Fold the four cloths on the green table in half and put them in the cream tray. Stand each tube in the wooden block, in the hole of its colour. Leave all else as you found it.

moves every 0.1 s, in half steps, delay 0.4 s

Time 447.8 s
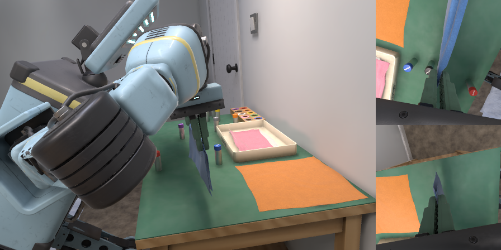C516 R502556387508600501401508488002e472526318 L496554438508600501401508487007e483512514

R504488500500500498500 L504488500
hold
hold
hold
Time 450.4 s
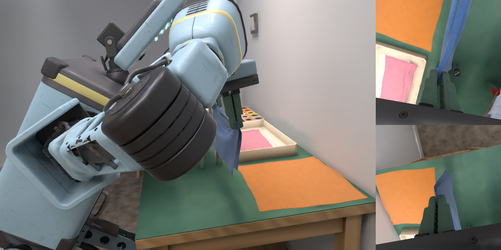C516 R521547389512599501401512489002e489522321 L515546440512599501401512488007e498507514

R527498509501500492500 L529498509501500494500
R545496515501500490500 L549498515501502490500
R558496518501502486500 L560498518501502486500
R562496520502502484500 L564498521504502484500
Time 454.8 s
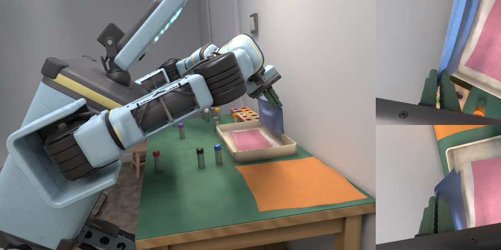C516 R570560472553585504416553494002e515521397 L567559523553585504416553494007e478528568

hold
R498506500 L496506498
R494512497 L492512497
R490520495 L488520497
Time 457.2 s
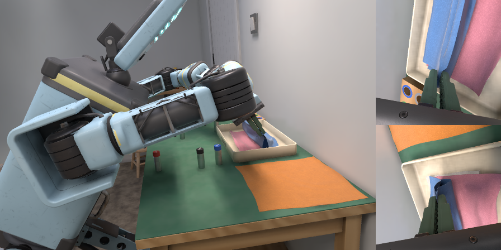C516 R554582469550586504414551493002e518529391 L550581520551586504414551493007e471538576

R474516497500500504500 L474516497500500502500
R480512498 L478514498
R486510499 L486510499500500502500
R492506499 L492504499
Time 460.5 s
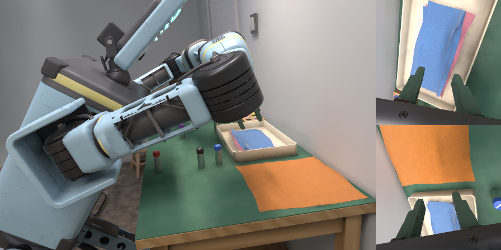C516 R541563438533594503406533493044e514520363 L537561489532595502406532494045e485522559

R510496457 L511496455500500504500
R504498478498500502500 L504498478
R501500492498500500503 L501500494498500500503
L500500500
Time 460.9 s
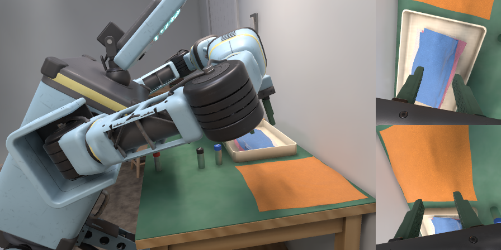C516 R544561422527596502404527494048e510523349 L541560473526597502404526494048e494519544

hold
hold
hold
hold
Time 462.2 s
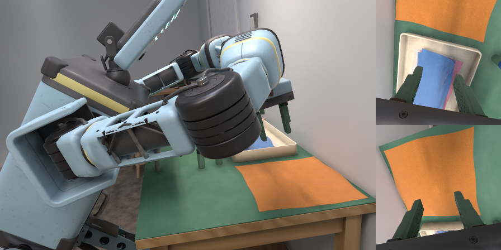C516 R549563409519598501402519494051e507526341 L547562460518598501402518495051e500520529

R527528456501500510500 L527530456499502510500
R528536467501500512500 L526538466499502510500
R527544477499502512500 L523544474499500510500
R524540486497500510500 L518540484499500510500
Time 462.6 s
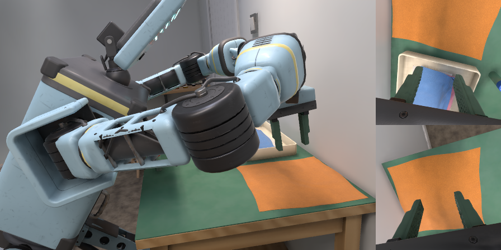C516 R555567398510599501401510495051e506529337 L552566449510599501401510495051e504523514

R517530492499500506500 L511530489499500506500
R506514497 L507516495500500502500
R500504498
hold
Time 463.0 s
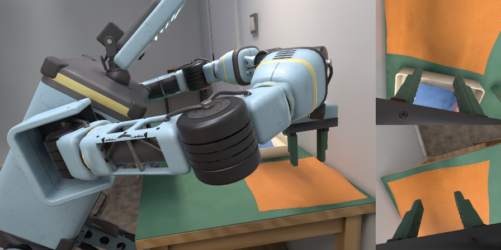C516 R560574392503600501400503495051e506533337 L557573443503600500400503495051e506529501

hold
R502508500 L500508500
R500518498e500502498 L498518500
R500532498e498506496 L498530500
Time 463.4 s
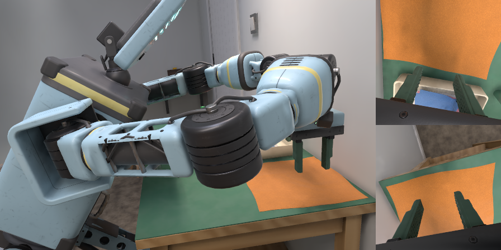C516 R562578390500600500400500495051e507535338 L559577441500600500400500495051e506531497

R500538496 L498538500
R500540498 L498540498
R498542496 L498542500500498500500
R498542498 L498540500
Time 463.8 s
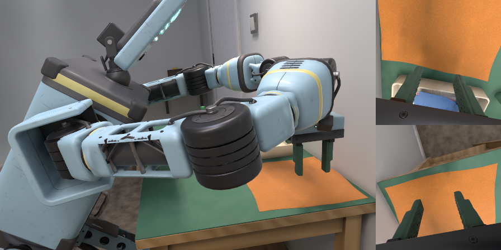C516 R562580390500600500400500495051e507536337 L559579441500600500400500495051e506532497

R498540496498500502500 L500540500
R500532496 L500532500
R500524498500500500500 L498524500
hold
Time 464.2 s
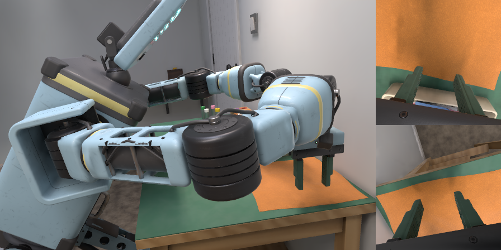C516 R562589389500600500400500495051e507539336 L558588441500600500400500495051e507537499

R500504500
L500500498
hold
hold
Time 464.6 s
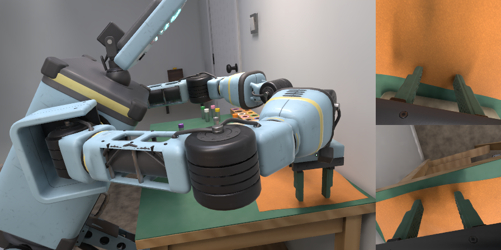C516 R562595389499600500400499495051e507542336 L558594441500600500400500494051e507540499

R500504500 L500504500
R500506500 L500506500
R500508500 L500508500
R500508500 L500508500
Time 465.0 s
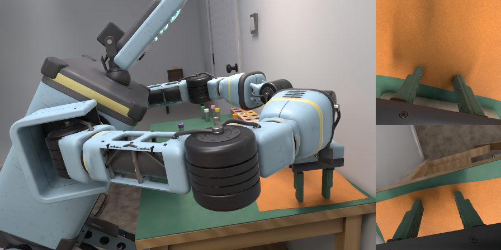C516 R562596389499600500400499495051e507543336 L558595441500600500400500495051e507541499

R500508500 L500510500500500500497
R500508500
R500510500500500500497
R500510500500500502496
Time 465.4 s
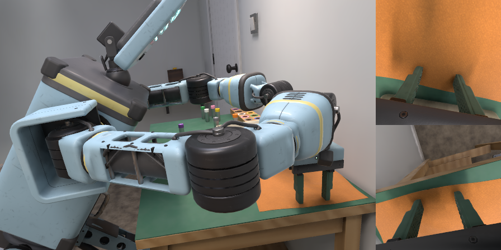C516 R562597389499600500400499495051e507543336 L558596441500600500400500494051e507541499

hold
R500510498500500500500 L500508500
R500510498500500500503
L502508500500500500503
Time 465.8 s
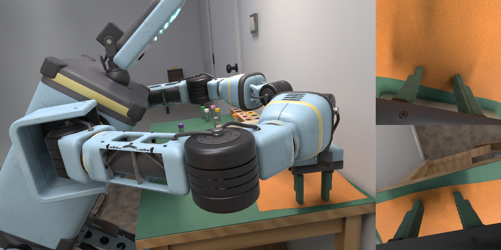C516 R562597389500600500400500495048e507543336 L558596441500600500400500495048e507541499

hold
L500508500500500500497
hold
hold
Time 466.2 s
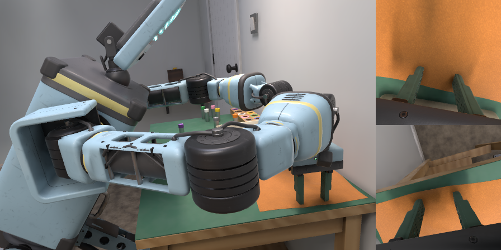C516 R562597389500600500400500495048e507543336 L558596441500600500400500494049e507541499

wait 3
R500510500500500502500 L502510500500500502503
hold
L502508502
L502508500500500502497
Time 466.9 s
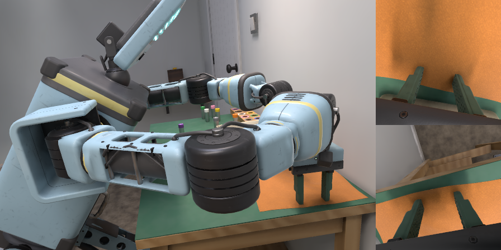C516 R562597389500600500400500495050e507543336 L558596441500600500400500494048e507541499

hold
hold
hold
hold
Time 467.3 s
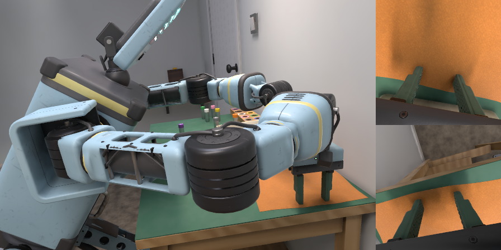C516 R562597389499600499400499495050e507544336 L558596441500600500400500495051e507541499

hold
hold
L500510502500500500503
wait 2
L500510500
hold
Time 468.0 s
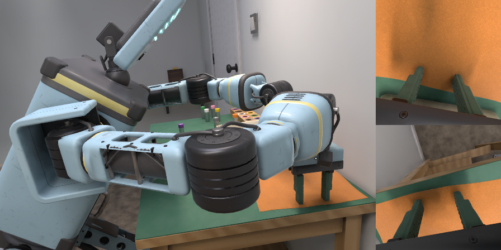C516 R562597389499600499400499495050e507543336 L558596441500600500400500494048e507541499

hold
R500510498500500502494 L500510500500500500494
hold
L502508500500500502497
hold
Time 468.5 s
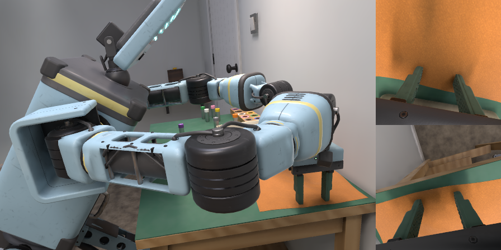C516 R562597389500600499400499495050e507543336 L558596441500600500400500494050e507541499

R500510500500500502493 L500508500502500500496
hold
R498508500 L500508500500500500497
L500510500500500502490
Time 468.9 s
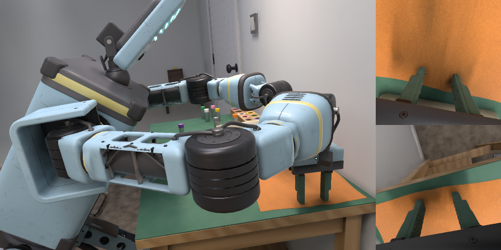C516 R562597389499600499400499495045e507544336 L558596441500600500400500494042e507541499

R498510500502500502494 L502508500500500502496
hold
R500510500500500502497
hold
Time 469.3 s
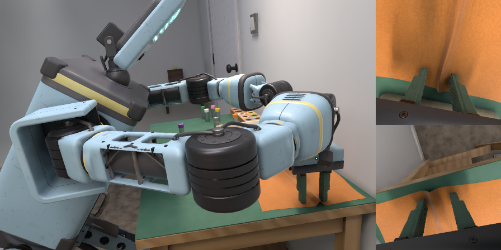C516 R562597389499600499400499495038e507543336 L558596441500600500400500494036e507541499

R500510498500500502495 L502510500500500500494
hold
L500508500
hold
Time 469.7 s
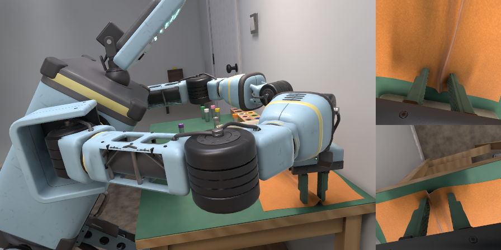C516 R562597389499600500400499495030e507544336 L558596441500600500400500494032e507541499

R498510498500500502494 L502508500500500500493
hold
R498508500500500502497
hold
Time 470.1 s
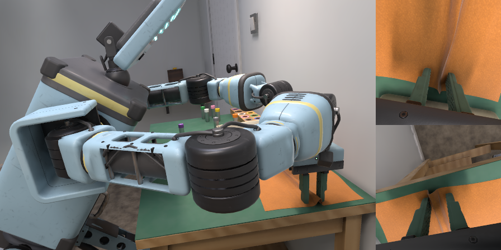C516 R562597389499600500400499495026e507544336 L558596441500600500400500494026e507541499

R500510500500500502496 L500508502500500502493
hold
R498510498500500502497
hold
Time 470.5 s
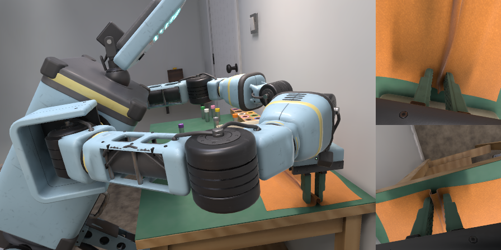C516 R562597389499600500400499495017e507544336 L558596441500600500400500494020e507541499

R498510498500500502497 L500508500500500500496
hold
L500508500500500500497
hold
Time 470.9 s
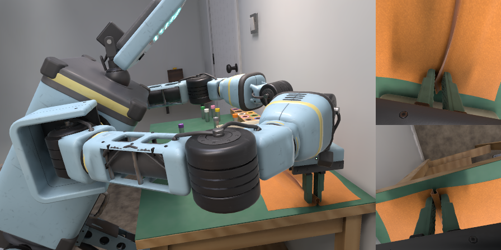C516 R562597389499600500400499495011e507544336 L558596441500600500400500494013e507541499

hold
hold
hold
hold
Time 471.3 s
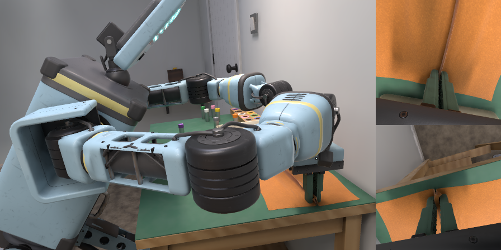C516 R562597389499600500400499495008e507544336 L558596441500600500400500494002e507541500

hold
L502510500
hold
L502508500
hold
hold
hold
hold
hold
hold
hold
hold
hold
hold
hold
hold
hold
L502510500
hold
L502508500
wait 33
R500508500 L502506500
R500506500
L502504500
R498504500 L502502500
hold
R500502498 L502500500
hold
R500500500
hold
hold
R500502500500500500503
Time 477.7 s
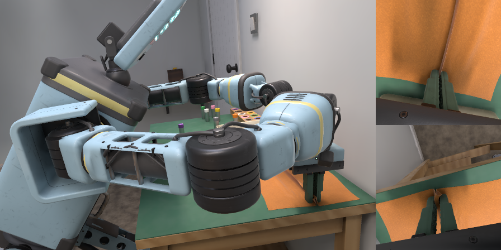C516 R562597389499600500400499495008e507544336 L558596441500600500400500494002e507541500

hold
R500500500500500500495
R500502500500500500495
hold
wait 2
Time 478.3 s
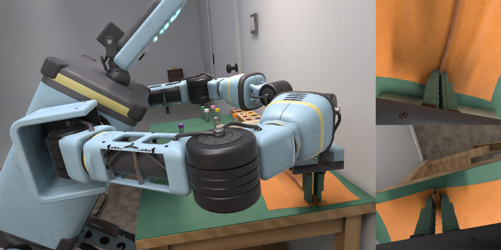C516 R562597389498600499400498495011e507544336 L558596441500600500400500494002e507541500

hold
R500502500500500500490
hold
hold
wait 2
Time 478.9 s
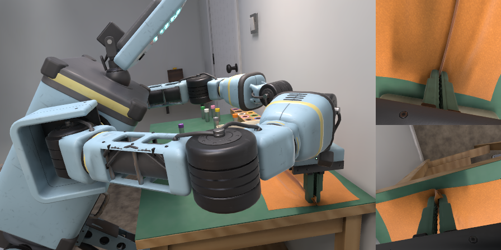C516 R562597389499600500400499495006e507544336 L558596441500600500400500494002e507541500

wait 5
R500492500 L500492500
R500482500500498498500 L500480500502500498500
R500470500501498494500 L500468500500500496500
R500460498501498494500 L500462500500500496500
R500456498501498494500 L500458502500498496500
R500458500501498494500 L500458500501498494500
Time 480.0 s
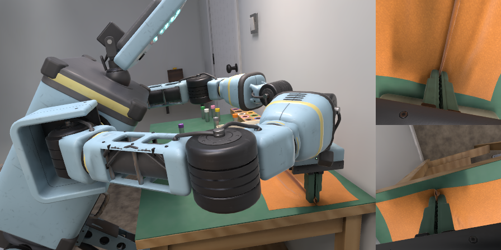C516 R562597389499600500400498495002e507543336 L558595441500600500400500494002e507541500

R500458500501498494500 L500458500501498494500
R498456500501498494500 L500458502501498494500
R500458500501498494500 L500458502501498494500
R500458500501500492500e494478495 L502458502501500494500
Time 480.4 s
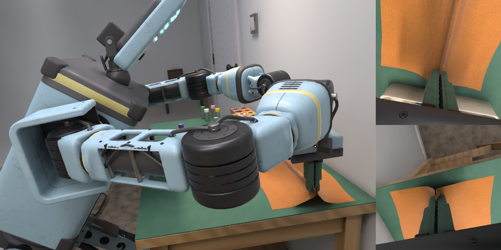C516 R562589389503600500400503493002e506541335 L558587441503600500400503494002e507536500

R502458500501500492500e493476493 L502458502501500492500
R502458500501500490500 L502458502503498490500
R502456502501498490500 L502456502503498490500
R500458500499498488500 L502458500501500490500
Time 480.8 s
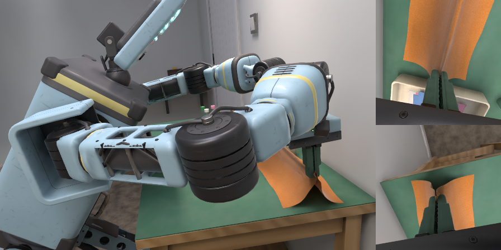C516 R562580389507600501401507492002e505537334 L558578441508600501401508492002e506531501

R502458502499500488500 L502458502501500488500
R502458502501500488500 L502458504501500488500
R502458502501500486500 L504456504501500488500
R502458502501500486500 L504458504501500488500
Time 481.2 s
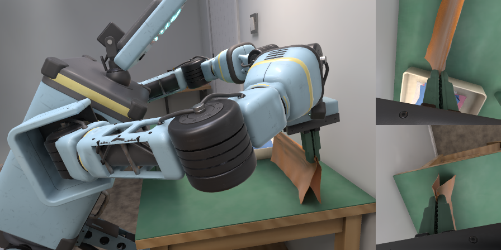C516 R562572389513599502401513492002e504533333 L558570441514599502401514492002e505526502

R502466502501500490500 L502466502501500488500
R502476502501500492500 L502476502501500492500
R502486500 L502488502500500496500
hold
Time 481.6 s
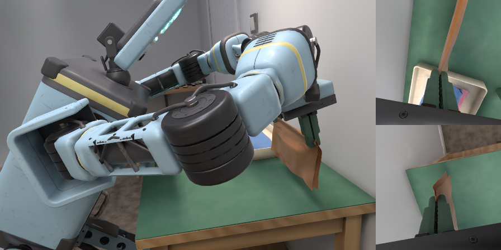C516 R563562390524597502403524491002e502530332 L559560442523597502403523492002e504521504

hold
hold
hold
hold
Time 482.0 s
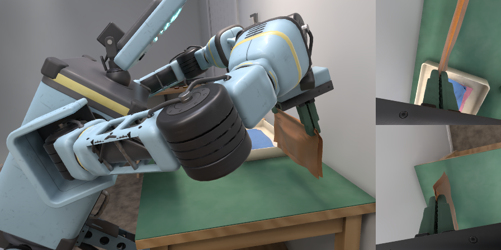C516 R563556390529596503405529492002e501528332 L559554442529596503405529492002e502517505

R500500502 L500500502
R501500512 L503498512500500498500
R503498526500500496500e509490515 L503498526500500496500
R506494543501500494500e514488524 L506496545500500496500
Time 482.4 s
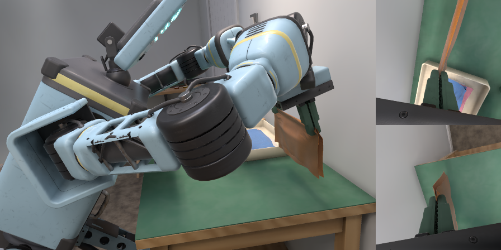C516 R563556390529596503405529492002e502528332 L559554442529596503405529492002e502517505

R506492555499502494500e520486536 L506494555501500494500
R508494561501502492500e522490538 L508492561501500492500
R508492561501500492500e520490538 L508492563501500492500
R506492561501500492500e520486542 L506492561501500494500
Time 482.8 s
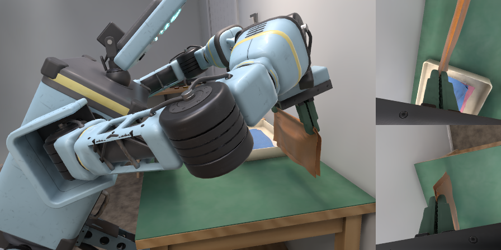C516 R563556393530595503405530492002e502527333 L559554445530595503405531492002e502517508

R506494561501500492500 L506494561501500494500
R508494561501500492500 L508494561501500494500
R506494561501500494500 L506494561501500494500
R506496561501500494500 L504496563501500494500
